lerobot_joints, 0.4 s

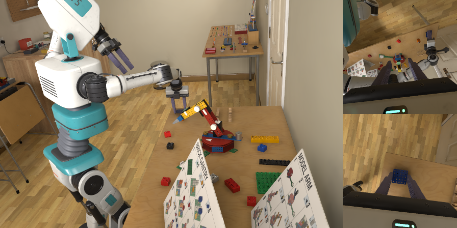R joints 87 9 -112 54 -79 56 1, 629 -46 820, 19 18 -97, 67 -74 0, 51. L joints 141 34 -99 127 119 -50 31, 323 -39 1163, 26 -54 -80, 89 46 -1, 60. Torso joints 362. Base. Camera -475 -1376 1607, 56 72 -42, 75 -65 -10
{"right_j1.pos": 87.4, "right_j2.pos": 9.3, "right_j3.pos": -111.7, "right_j4.pos": 53.9, "right_j5.pos": -78.7, "right_j6.pos": 55.5, "right_j7.pos": 0.7, "right_grip.pos": 40, "left_j1.pos": 141.1, "left_j2.pos": 33.7, "left_j3.pos": -99.2, "left_j4.pos": 126.7, "left_j5.pos": 118.5, "left_j6.pos": -49.7, "left_j7.pos": 31.1, "left_grip.pos": 47, "t1.pos": 362.2, "forward.pos": 0.0, "left.pos": 0.0, "turn_left.pos": 0.0}

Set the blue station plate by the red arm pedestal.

{"right_j1.pos": 96.1, "right_j2.pos": 19.1, "right_j3.pos": -112.3, "right_j4.pos": 73.0, "right_j5.pos": -79.1, "right_j6.pos": 57.3, "right_j7.pos": 4.5, "right_grip.pos": 32, "left_j1.pos": 141.1, "left_j2.pos": 33.7, "left_j3.pos": -99.2, "left_j4.pos": 126.8, "left_j5.pos": 118.5, "left_j6.pos": -49.6, "left_j7.pos": 31.2, "left_grip.pos": 47, "t1.pos": 362.7, "forward.pos": 0.0, "left.pos": -0.1, "turn_left.pos": 0.0}
